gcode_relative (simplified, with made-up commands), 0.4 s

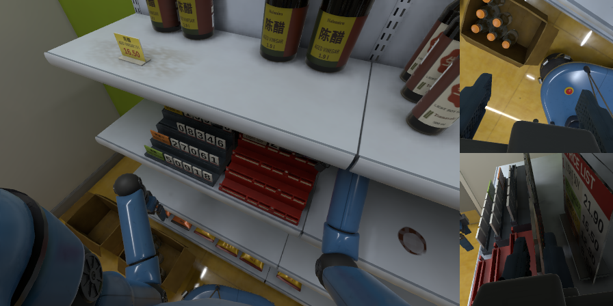R 570 -26 1090, 26 90 -34, 96 -28 0, 19. L 349 386 786, 0 0 -100, 7 -100 0, 94. Base. Head 13 51. Camera 105 17 1556, 62 14 -77, 22 -98 0

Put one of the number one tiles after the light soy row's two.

T1 G91 G1 X-2.2 Y13.6 Z10.6 A3.4 B-0.9 C0.0 S18.7
